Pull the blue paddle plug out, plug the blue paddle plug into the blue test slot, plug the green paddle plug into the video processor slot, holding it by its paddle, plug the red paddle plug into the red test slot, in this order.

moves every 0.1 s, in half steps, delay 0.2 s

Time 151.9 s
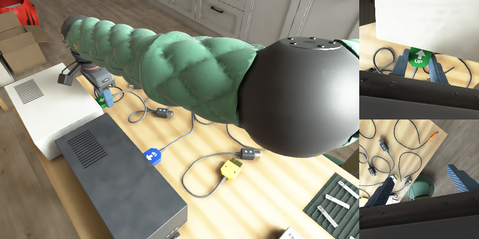C549 R481576443500600500510500600110e573538529 L444631377501600501435500576039e533544291

L483494483
hold
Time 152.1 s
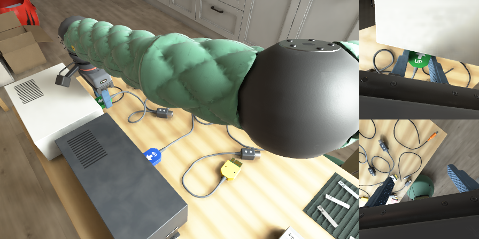C549 R481576444500600500510500600110e573538529 L443631377502600501434500575039e533544291

R500498497 L497494495
L504494499e495504521
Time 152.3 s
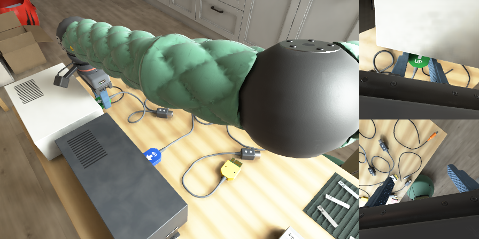C549 R481576443500600500510500600110e573538528 L443631376502600501435500576039e533545291

L506494501e495500523
Le493512522
